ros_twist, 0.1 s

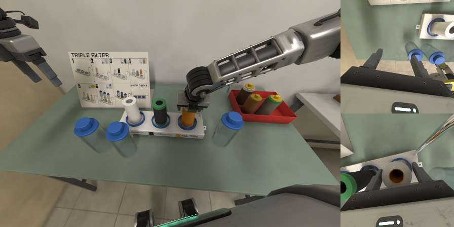R 444 -172 134, 41 -12 -91, -29 -96 0, 78. L 518 307 292, 0 0 -100, -46 -89 0, 77. Base. Head -12 48. Camera 117 -16 490, 66 -14 -74, -21 -98 0

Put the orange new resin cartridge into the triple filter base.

right_twist: {linear: {x: 0.001, y: 0.000, z: 0.011}, angular: {x: 0.00, y: 0.00, z: 0.00}}
right_gripper: {position: 0.078}
left_twist: {linear: {x: 0.000, y: 0.000, z: 0.000}, angular: {x: 0.00, y: 0.00, z: 0.00}}
left_gripper: {position: 0.077}
cmd_vel: {linear: {x: 0.000, y: 0.000}, angular: {z: 0.00}}
head: {pan: 0.00, tilt: 0.00}
